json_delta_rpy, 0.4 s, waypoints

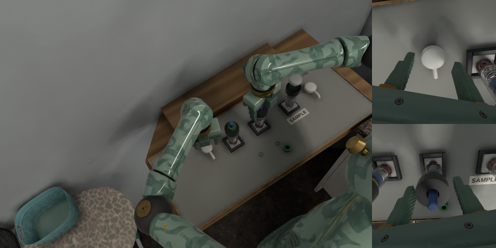R 470 -62 134, -1 0 -100, 16 -99 -1, 57. L 503 137 71, 0 0 -100, -34 -94 0, 58. Base. Camera 113 248 978, 48 -9 -87, -50 -84 -19

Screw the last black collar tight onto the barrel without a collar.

{"right": {"position": {"x": -0.7, "y": 0.5, "z": -0.9}, "rotation": {"roll": 0.2, "pitch": -0.5, "yaw": 48.8}}}
